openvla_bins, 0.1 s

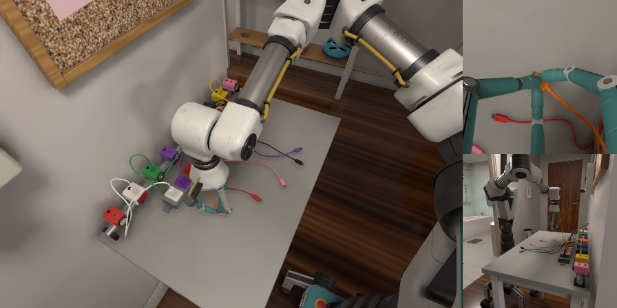R -36 144 665, 7 65 75, -62 -57 55, 4, tips 0 -4 196, 10 2 198, -11 3 198. Base. Camera 681, -4 -62 -79

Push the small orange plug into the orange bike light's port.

123 126 131 138 117 126 0 128 128 128 128 128 128 128 128 128 128 128 128
